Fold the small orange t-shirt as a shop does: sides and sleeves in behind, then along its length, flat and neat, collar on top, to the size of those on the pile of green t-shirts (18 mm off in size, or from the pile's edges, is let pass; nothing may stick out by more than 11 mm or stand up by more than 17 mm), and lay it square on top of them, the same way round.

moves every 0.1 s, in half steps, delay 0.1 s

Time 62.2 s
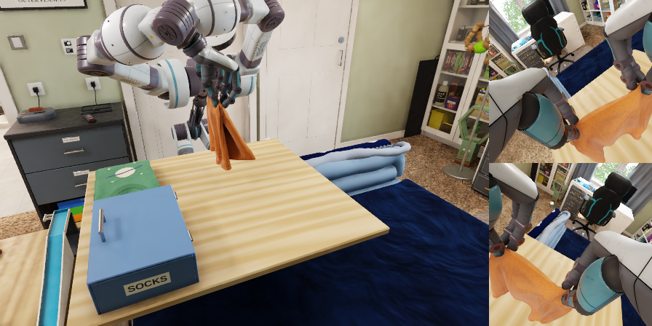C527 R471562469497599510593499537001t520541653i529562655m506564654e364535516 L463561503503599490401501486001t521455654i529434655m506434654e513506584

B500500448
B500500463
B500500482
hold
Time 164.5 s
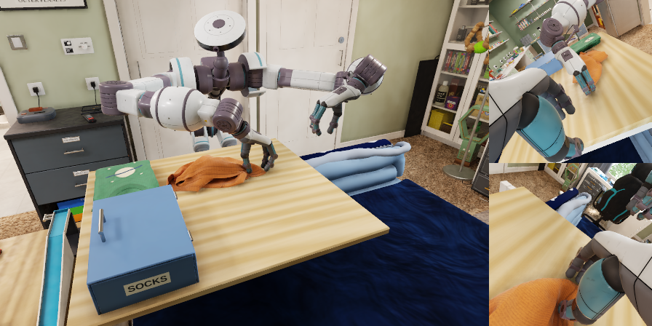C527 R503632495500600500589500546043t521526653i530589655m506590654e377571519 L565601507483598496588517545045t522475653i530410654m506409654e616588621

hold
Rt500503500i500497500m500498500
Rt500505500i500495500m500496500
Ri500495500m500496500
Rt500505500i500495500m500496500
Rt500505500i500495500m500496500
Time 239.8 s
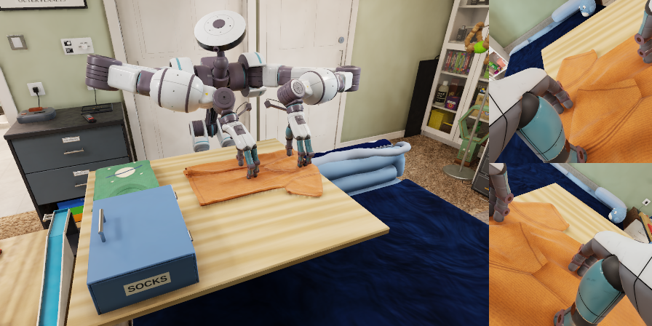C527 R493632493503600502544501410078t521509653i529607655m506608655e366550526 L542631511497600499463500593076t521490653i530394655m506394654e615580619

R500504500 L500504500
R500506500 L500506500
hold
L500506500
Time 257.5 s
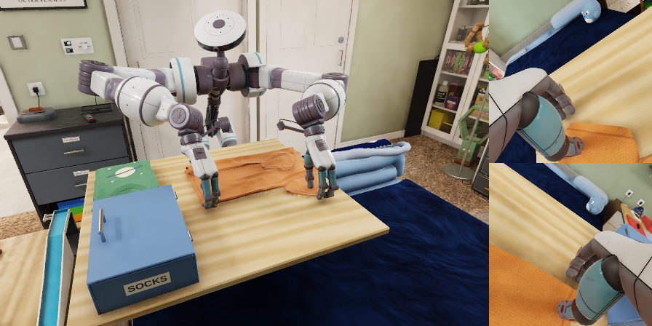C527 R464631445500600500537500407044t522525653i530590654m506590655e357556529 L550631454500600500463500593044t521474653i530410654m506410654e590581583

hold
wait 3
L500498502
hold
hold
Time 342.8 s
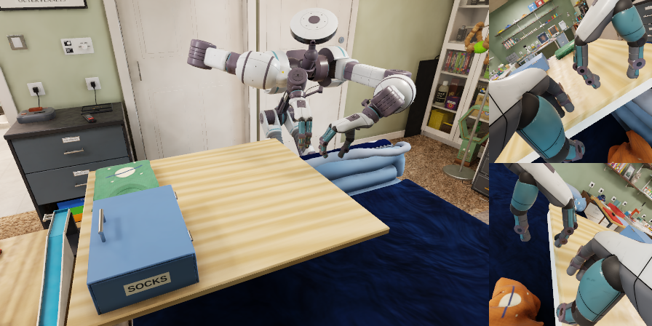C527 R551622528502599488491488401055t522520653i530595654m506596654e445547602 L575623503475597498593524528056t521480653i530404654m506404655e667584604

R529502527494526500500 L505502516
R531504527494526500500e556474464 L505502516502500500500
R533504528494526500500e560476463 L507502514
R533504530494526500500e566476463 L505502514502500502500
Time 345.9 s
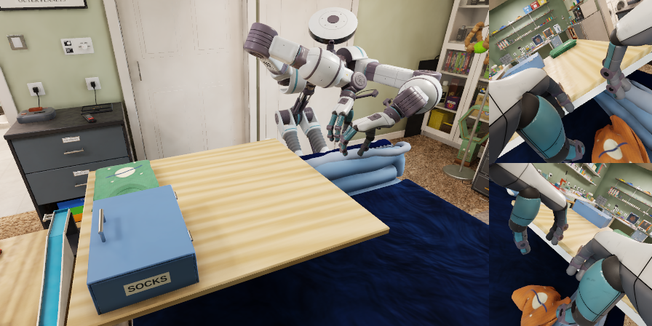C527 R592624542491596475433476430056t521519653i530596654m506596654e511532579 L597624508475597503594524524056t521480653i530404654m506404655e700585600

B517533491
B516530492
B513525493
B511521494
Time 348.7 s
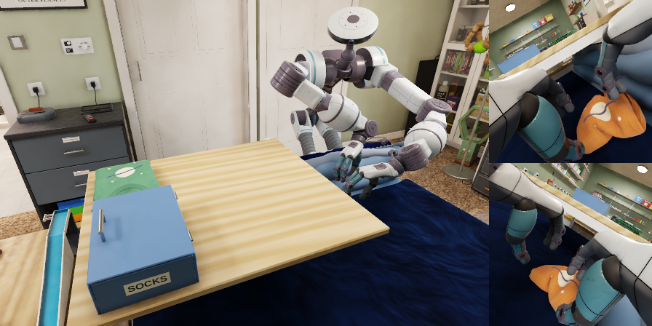C527 R601671535479593469429464440056t521519653i530596654m506596654e537570564 L603672504461592499590539522056t521480653i530404654m506404655e715620595

R496524498e500526498 L494524502500500502500
R498510500e498512500 L498508500
Re500502500
hold
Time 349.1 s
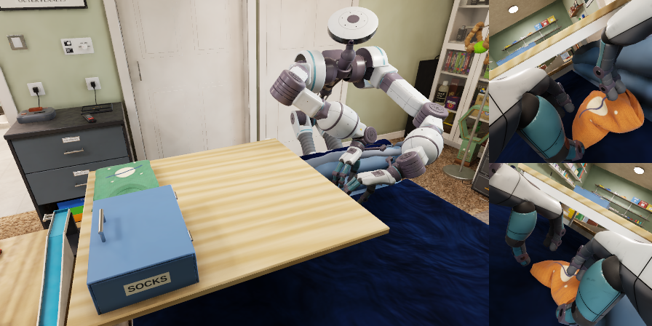C527 R600677535478592468429463441056t521519653i530596654m506596654e536577563 L602678504459591499589540522056t521480653i530404654m506404655e713624596

hold
hold
hold
L502500500
R502500498
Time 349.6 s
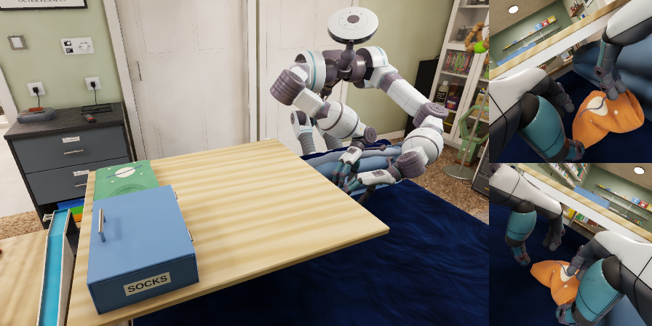C527 R600677535478592468429463441056t521519653i530596654m506596654e537576563 L602678504459591499589540522056t521480653i530404654m506404655e713624596

hold
hold
hold
Rt502516500i500515500m500513501
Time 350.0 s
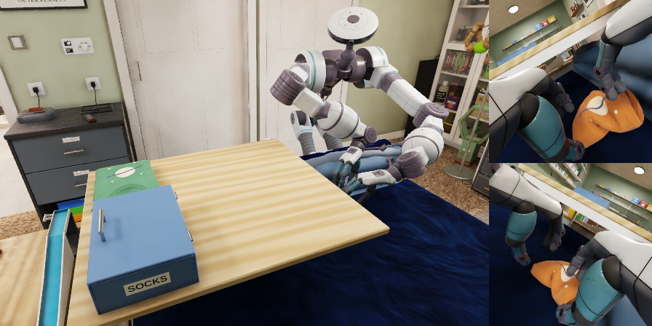C527 R600677535478592468429463441056t521519653i530596654m506596654e537576563 L602678504459591499589540522056t521480653i530404654m506404655e713624596

Rt501515501i500512501m500515502
Rt501515500i500515499m500515501
Rt501511500i501515498m500515500
Ri501515498m500515499
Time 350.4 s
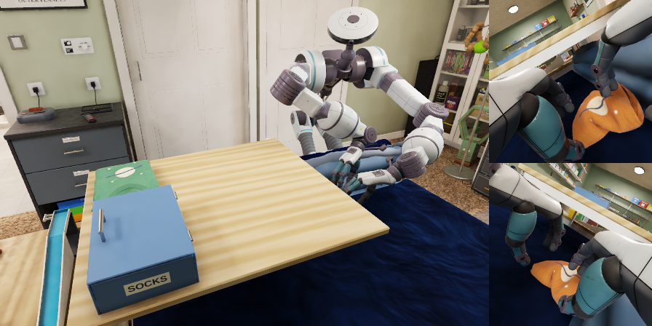C527 R600677535478592468429463441056t523535654i530611654m506613656e537576563 L602678504459591499589540522056t521480653i530404654m506404655e713624596

Ri501511499m500515499
Ri500508499m500515498
Ri500507499m500515497
Ri500506499m500514497
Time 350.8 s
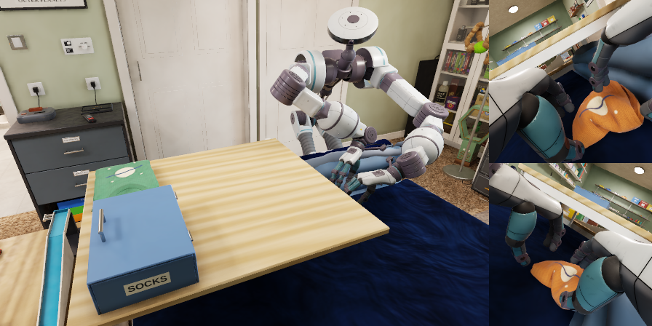C527 R600677535478592468429463441068t524541654i531627652m506633654e537576563 L602678504459591499589540522056t521480653i530404654m506404655e713624596

Ri500506499m500510498
Ri500505499m500507499
Ri500505499
Ri500506498m500502500
R500502500502502500500i500506498 L500502498
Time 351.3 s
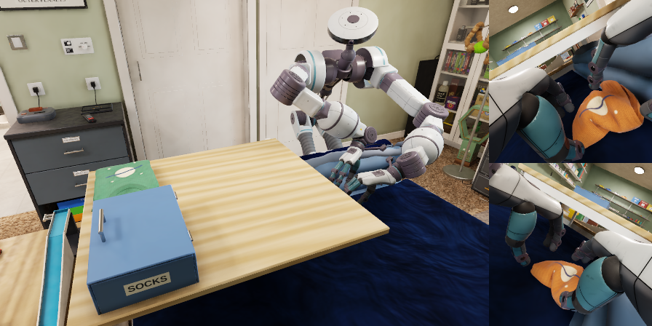C527 R600677535478592468429463441079t524541654i531636651m506646652e537576563 L602678504459591499589540522056t521480653i530404654m506404655e713624596

R500508500502504502500i500507497 L500504496500502500500
R500516498504508502500 L500506492502504502500
R500522498506512502500 L498510490502504502500
R498526496508514504500 L500512490502506500500
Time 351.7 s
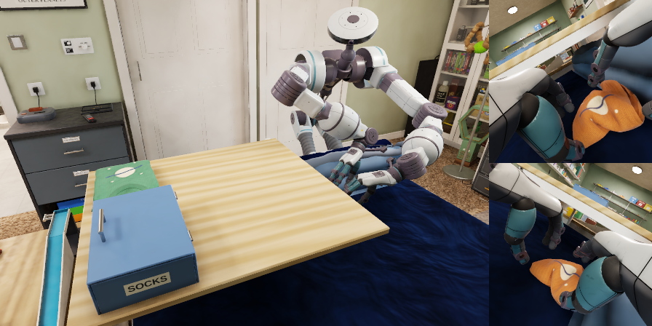C527 R600678535476592470427463442084t524541654i531644648m506647652e538578562 L602678504458591500589541521056t521480653i530404654m506404655e712625596

R498528498508514504500e516528495 L498510490502506500500
R498528496508514504500e510538496 L499510488504506502500
R496530498508512504500e502546500 L499512488504506502500
R496532496506512502500e500548502 L499512488502506500500
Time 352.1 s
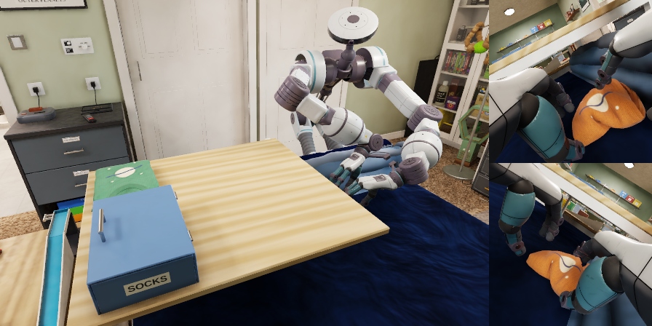C527 R600684535471593478423464448084t524541654i531644647m506647652e541584561 L602680502457590504589541518056t521480653i530404654m506404655e705626595

R496532496506514502500e500548502 L501510488502506500500
R494534496506512502500e502544502 L498512490504506500500
R492532496504508502500e502534502 L499512488504504500500
R490532496502506502500e498530504 L499510488502504500500
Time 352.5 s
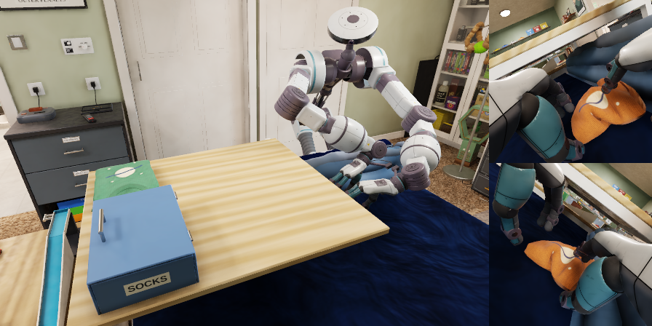C527 R599691534467593486419465454084t524541654i531644647m506647652e541594562 L602683499457590508590542515056t521480653i530404654m506404655e697627593

R488530495 L500512492502506500500
R490526496500502500500 L500508494
R492516498500502500500 L498506496502502500500
R496508500
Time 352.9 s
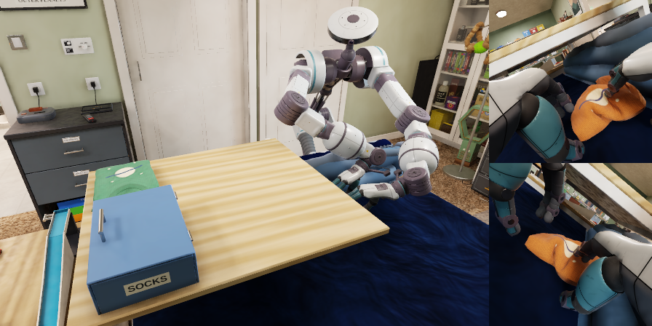C527 R596697533466593488418464456084t524541654i531644647m506647652e541598562 L601685498457589511590542512056t521480653i530404654m506404655e689626592

hold
hold
hold
R500494498
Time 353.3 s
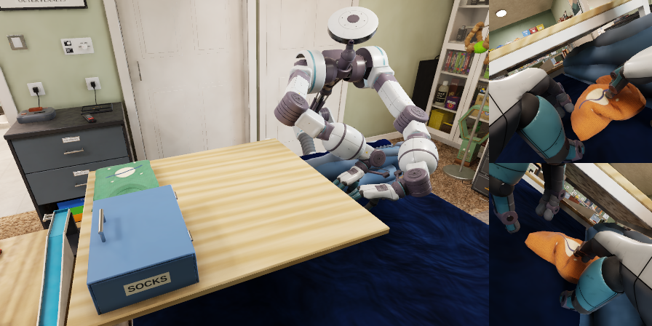C527 R596698533466593488417464456084t524541654i531644647m506647652e541599562 L602685497457589512590542513056t521480653i530404654m506404655e688626591

R500488498
R500486498
R498486498e500484498
Re504484496
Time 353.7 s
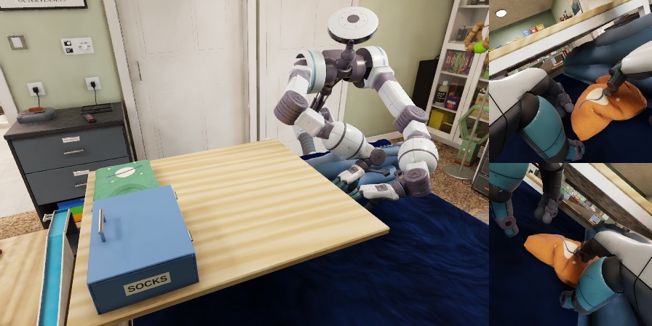C527 R596696533466593488417464456084t524541654i531644647m506647652e541598562 L602685497457589511590542513056t521480653i530404654m506404655e688626591

R500496500
hold
hold
Ri502506497m500511496
Ri503506497m501515494
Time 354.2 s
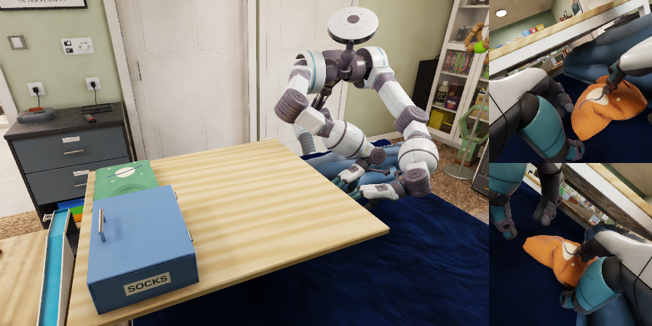C527 R596695533466593488417464456084t524541654i531644647m506647652e541596562 L602685497457589511590542513056t521480653i530404654m506404655e688626591

Ri503506497m501515493
Ri502506497m501514492
Ri501506496m500514491
Rm500513490
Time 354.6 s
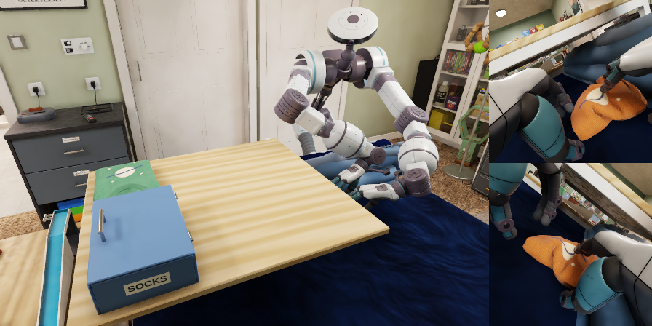C527 R596695533466593488417464456096t524541654i534651643m506665644e541596562 L602685497457589511590542513056t521480653i530404654m506404655e688626591

Ri501505496m500511492
Ri501505496m500508494
Ri501505495m500505496
Rt500501499i501508494m500505496
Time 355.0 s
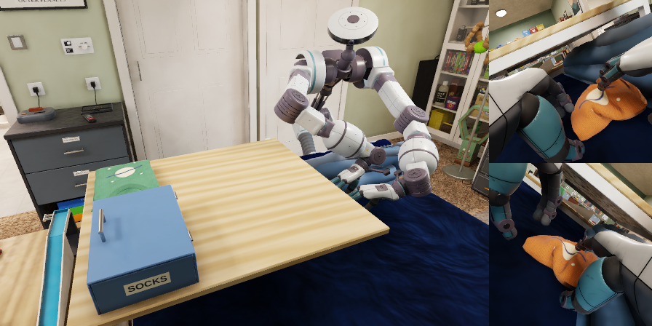C527 R596695533466593488417464456108t524541654i535658639m506681633e541596562 L602685497457589511590542513056t521480653i530404654m506404655e688626591

Rt500499500i501509493
Rt500497500i501508492m500504497
Rt499495500m500504496
R498504500t499494501i501505495m500503497
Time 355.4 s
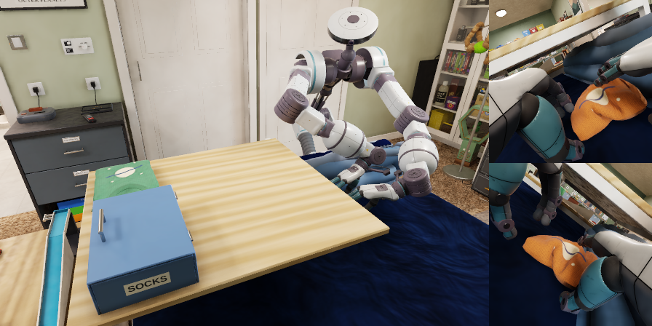C527 R596695533466593488417464456117t524540654i537668630m506687629e541596562 L601685497457589511590542513056t521480653i530404654m506404655e688626591

R498508500t502494501i501505495
R496510498t508492502i500505495
R496510498t509490502i500504495
R494510498t508489502i500504495
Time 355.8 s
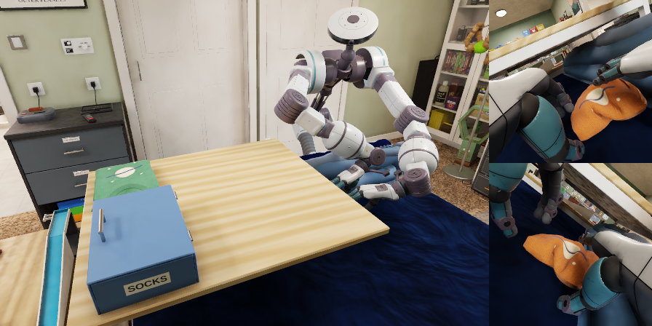C527 R595696533466593488417464456119t526532655i537672626m506690626e541596562 L601685497457589511590542513056t521480653i530404654m506404655e688626591

R494510500t504490501i501504495
R494512498t501492501
R504502500t498494501
Rt496496500i500505494
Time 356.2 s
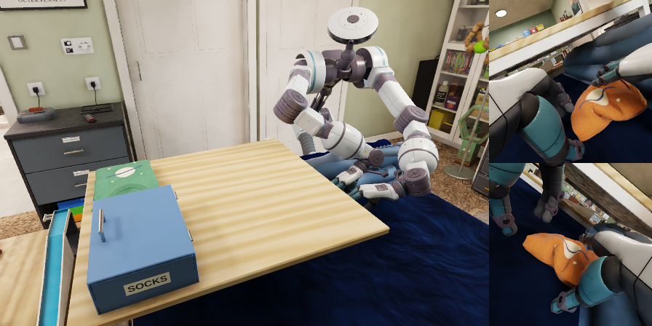C527 R594697532466593488417464456119t532525657i537674624m506690626e540597562 L601685498457589511590542512056t521480653i530404654m506404655e688626591

Rt492497500
Rt491497499
Rt494497500i501504495
Rt495497500i501504495
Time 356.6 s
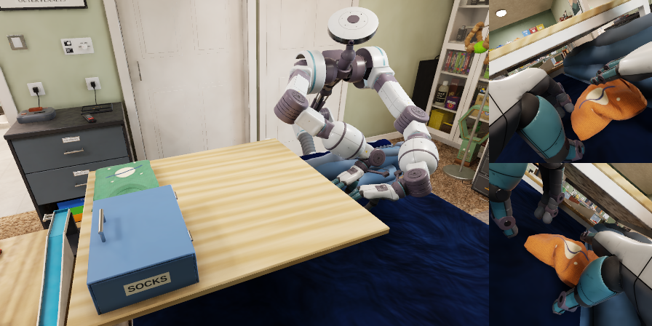C527 R595697532466593488417465457119t528526658i537677620m506690626e541596562 L602685497457589511590542513056t521480653i530404654m506404655e688626591

R500502502t497497500
R500498502t495497500i500501499
R500496502
R500496502t495497500
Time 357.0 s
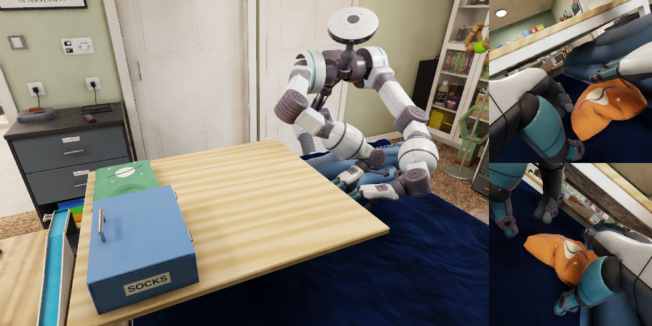C527 R595697532466593488417464457119t525525658i538681616m506690626e541596562 L602685497457589511590542513056t521480653i530404654m506404655e688626591

Rt497497499i500499501
Rt498498499
Ri500498501
Rt502496500i500498502
